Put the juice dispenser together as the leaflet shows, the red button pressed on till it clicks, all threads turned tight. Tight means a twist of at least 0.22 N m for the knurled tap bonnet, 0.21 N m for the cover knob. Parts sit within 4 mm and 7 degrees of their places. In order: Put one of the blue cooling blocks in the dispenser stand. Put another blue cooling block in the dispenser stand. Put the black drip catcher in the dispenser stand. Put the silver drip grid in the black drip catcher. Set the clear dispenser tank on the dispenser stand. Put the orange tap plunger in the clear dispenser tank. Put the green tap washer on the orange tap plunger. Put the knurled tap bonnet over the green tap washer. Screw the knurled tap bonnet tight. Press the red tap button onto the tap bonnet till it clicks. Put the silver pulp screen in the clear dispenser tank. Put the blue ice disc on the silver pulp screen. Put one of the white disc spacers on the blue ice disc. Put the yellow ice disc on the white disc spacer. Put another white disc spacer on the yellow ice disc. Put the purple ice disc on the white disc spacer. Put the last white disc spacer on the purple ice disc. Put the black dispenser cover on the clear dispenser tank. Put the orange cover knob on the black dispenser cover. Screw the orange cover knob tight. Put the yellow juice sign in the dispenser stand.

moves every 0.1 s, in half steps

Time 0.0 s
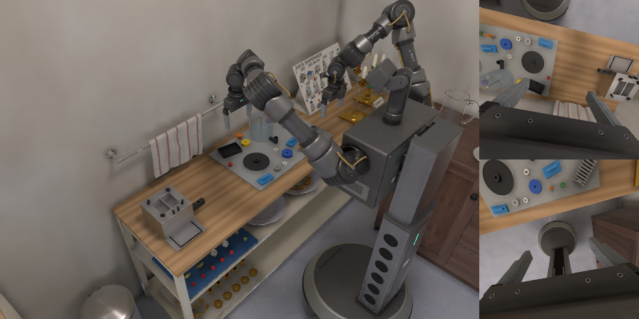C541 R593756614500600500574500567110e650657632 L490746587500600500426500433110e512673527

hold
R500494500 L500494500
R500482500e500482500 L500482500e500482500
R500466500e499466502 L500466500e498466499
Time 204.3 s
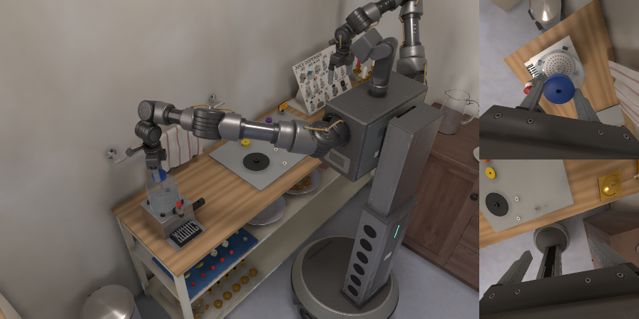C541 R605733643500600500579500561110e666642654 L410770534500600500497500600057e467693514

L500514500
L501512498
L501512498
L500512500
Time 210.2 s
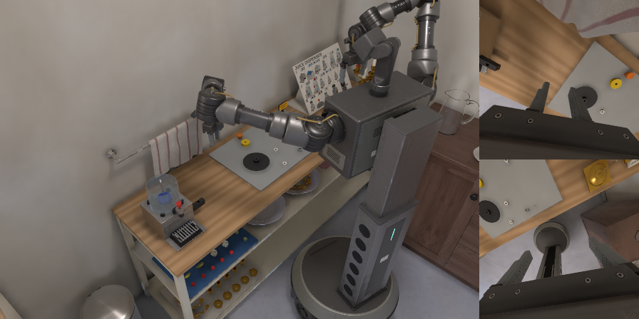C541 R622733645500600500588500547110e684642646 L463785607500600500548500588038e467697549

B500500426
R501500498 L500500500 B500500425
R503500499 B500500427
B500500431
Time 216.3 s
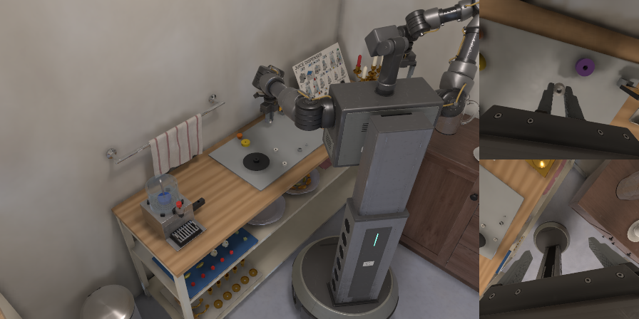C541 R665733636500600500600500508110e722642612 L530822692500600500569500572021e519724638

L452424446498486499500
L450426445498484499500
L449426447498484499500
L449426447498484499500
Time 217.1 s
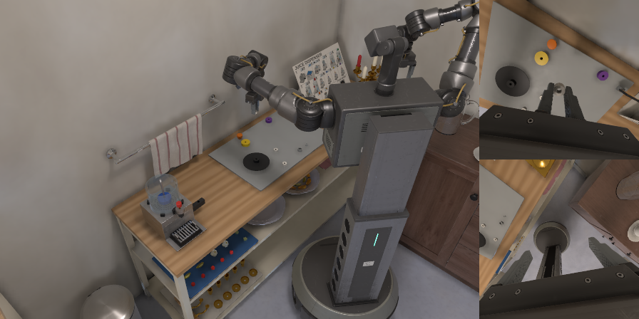C541 R665733635500600500600500508110e722642612 L509792670500600500552500586021e489702617

L472460469498490499500e476468467
L480472479e489472481
L486482488499496502500e493480486
L494490494e497490493
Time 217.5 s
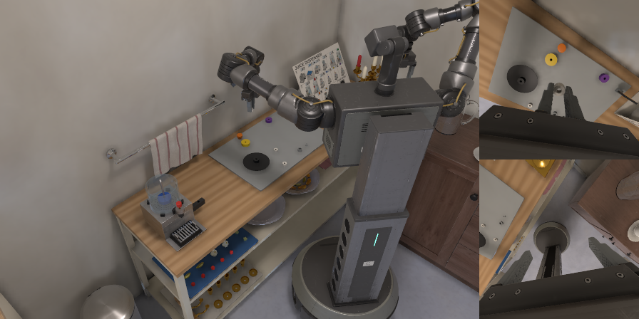C541 R665733635500600500600500508110e722642612 L505785665500600500547500588021e485696612

hold
hold
hold
hold
B500500503
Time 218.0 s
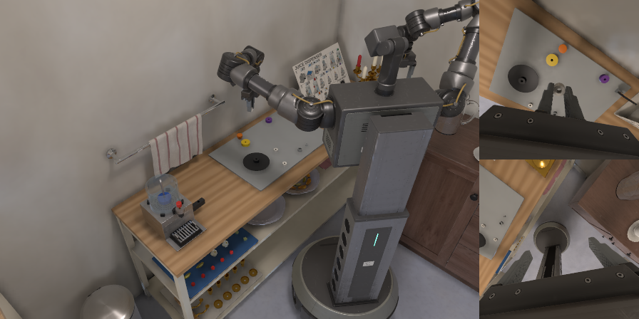C541 R665733635500600500600500508110e722642612 L505785665500600499547501588021e485696611

L500500500 B500500513
B500500527
L497500498 B500500541
R494498498 L495502497501500498500 B500500553
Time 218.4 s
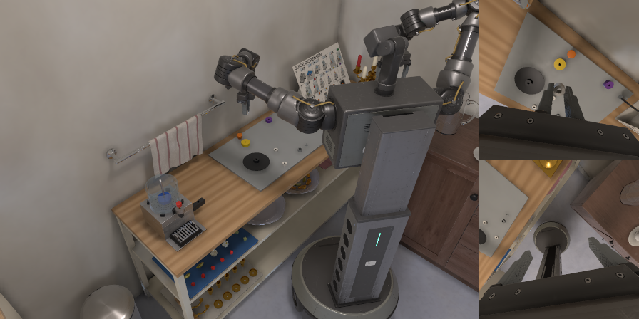C541 R659733638500600500599500515110e716642618 L496785657499600499540501591021e480696602

L495500497 B500500563
R496500499 L497500498 B500500570
B500500573
B500500575
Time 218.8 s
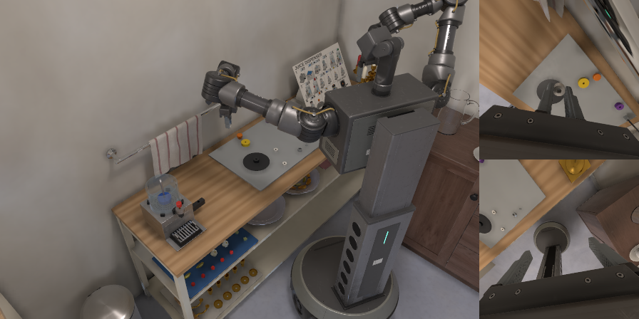C541 R637733643500600500594500534110e698642636 L474785628500600500521500598021e470696571

B500500573
B500500568
B500500562
B500500552
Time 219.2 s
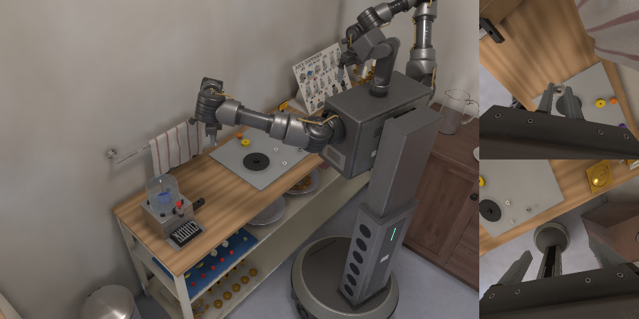C541 R615733644500600500585500553110e676642649 L459785596500600500501500600021e467696539

B500500541
R503500502 L503498502 B500500528
R503500502 B500500513
R506500502 L504498505
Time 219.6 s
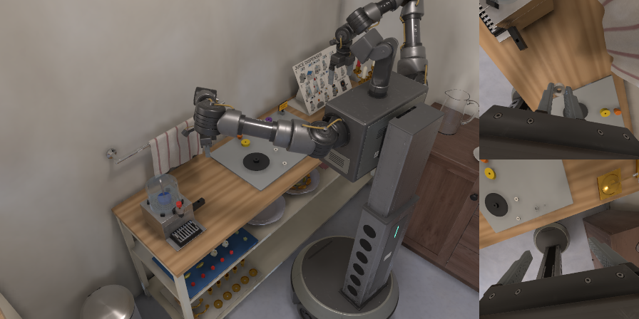C541 R605733643500600500580500560110e666642654 L455785581500600500492500600021e467696525

hold
L501500503
hold
hold
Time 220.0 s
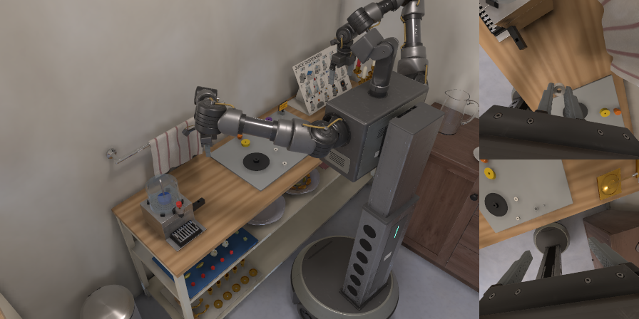C541 R606733643500600500580500560110e667642654 L455785582500600500492500600021e467696526

hold
hold
hold
L486494486500492500500
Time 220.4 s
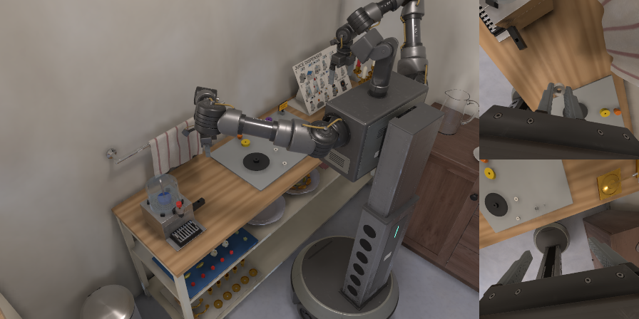C541 R606733643500600500580500560110e667642654 L455785582500600500492500600021e467696526

L469486467500484500500
L452480449500474500500
L440476438500468500500
L435472432500464500500
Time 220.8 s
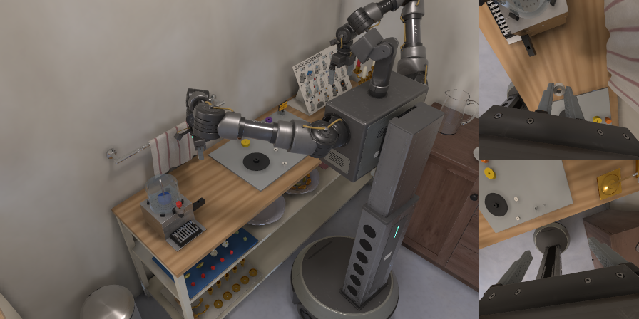C541 R606733643500600500580500560110e667642654 L448782574500600500478500598021e467696518

L431470430499462502500
L433472431499464502500e504482469
L433472431500464500500e506476477
L433470431500464500500
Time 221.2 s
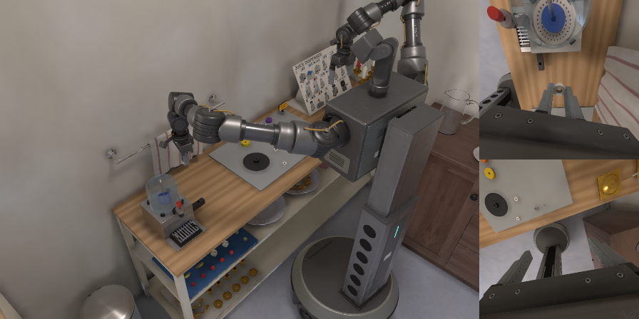C541 R606733643500600500580500560110e667642654 L431775558501600500450500586021e467693511

L433472431499464502500
L435474435499464502500
L444476443499468502500
L455480453497474501500
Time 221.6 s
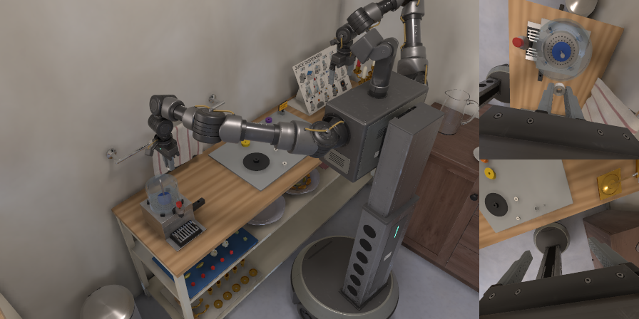C541 R606733643500600500580500560110e667642654 L419770545500600501431500573021e467692510

L464484461497480501500
L473490475500486500500
L482494483500492500500
L491496492
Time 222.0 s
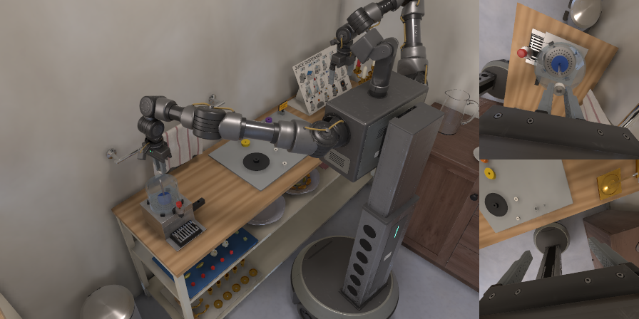C541 R606733643500600500580500560110e667642654 L412767538501600500422500562021e467693514

hold
hold
hold
hold
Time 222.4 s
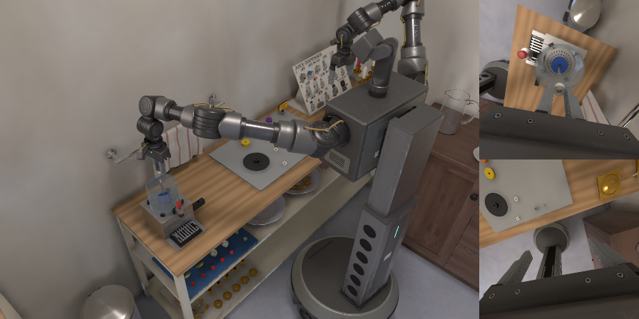C541 R606733643500600500580500560110e667642654 L411767537500600500422500562021e467693515

hold
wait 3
L497512491500498500500
L492524483
L492528483
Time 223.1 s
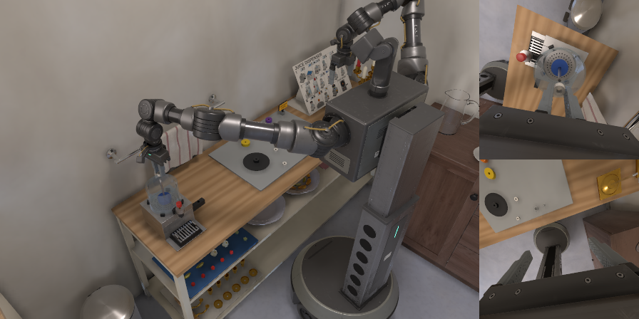C541 R606733643500600500580500560110e667642654 L411770535501600500421501562021e467694514

L493522488
L496516495
L501514498
L503512499
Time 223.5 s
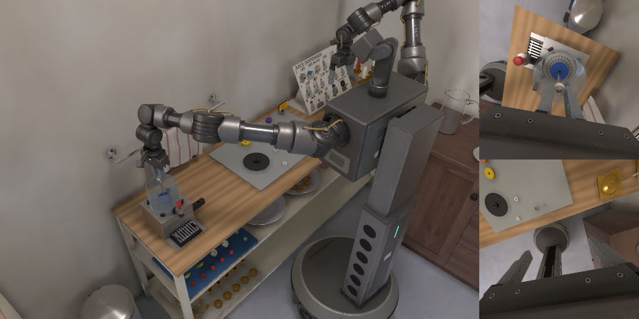C541 R606733643500600500580500560110e667642654 L410773534500600500421501562021e466696513

L500512500
hold
hold
hold
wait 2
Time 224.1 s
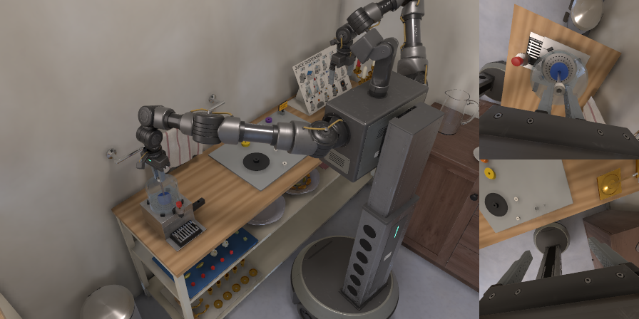C541 R606733643500600500580500560110e667642654 L410775534500600500421500562021e466697513

hold
L500518500
L500536500
L501546498
